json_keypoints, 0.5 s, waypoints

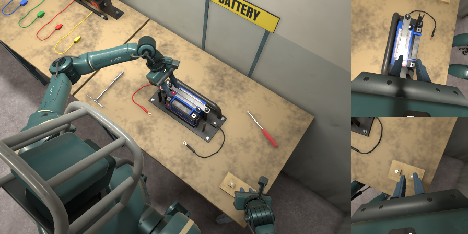R 350 -313 860, 38 25 -89, 53 -85 -1, 20. L 492 128 936, -1 -49 -87, -100 2 0, 33. Base. Camera 115 -216 1861, 29 26 -92, 61 -79 -4
{"right": {"points": [303.7, -342.0, 966.8, 338.9, -295.7, 860.0, 360.2, -329.4, 859.8]}, "left": {"points": [492.5, 186.3, 1041.1, 465.1, 128.1, 936.3, 518.3, 127.2, 936.4]}, "base": [0.0, 0.0, 0.000]}

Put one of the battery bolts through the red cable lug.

{"right": {"points": [302.3, -343.7, 956.7, 338.0, -297.6, 850.0, 359.0, -331.5, 849.8]}, "left": {"points": [423.2, 290.6, 984.6, 390.2, 215.0, 893.5, 443.3, 211.0, 893.1]}, "base": [0.1, 0.0, 0.000]}
